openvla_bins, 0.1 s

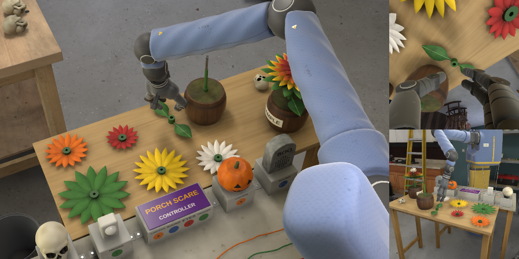R -88 -85 1907, 11 38 92, -92 -30 24, 36, tips 0 -30 176, 15 28 178, -15 28 178. Base. Camera 1499, 2 -65 -76

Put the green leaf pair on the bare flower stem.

129 132 135 129 128 128 59 128 128 128 128 128 128 128 128 128 128 128 128
